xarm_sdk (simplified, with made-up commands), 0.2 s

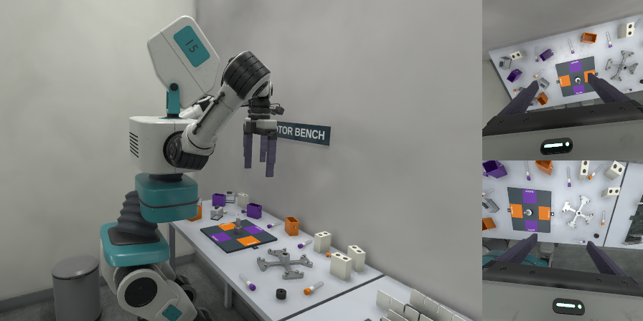R 293 -231 1020, 0 0 -100, 0 -100 0, 128. L 439 42 1009, 0 0 -100, 0 -100 0, 128. Base. Camera -238 -1083 1232, 47 86 -18, 88 -47 3
right.set_servo_cartesian([292.9, -230.7, 1019.9, -180.0, 0.1, 0.0])
right.set_gripper_position(850)
left.set_servo_cartesian([439.4, 41.5, 1008.5, 179.9, 0.0, 0.0])
left.set_gripper_position(850)
base.move(0.0, 0.0, 0.0)

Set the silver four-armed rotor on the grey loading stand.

right.set_servo_cartesian([292.0, -230.9, 1020.2, -179.9, 0.0, 0.0])
left.set_servo_cartesian([438.3, 40.7, 1008.5, 180.0, 0.0, 0.0])
base.move(7.9, 0.3, 3.0)
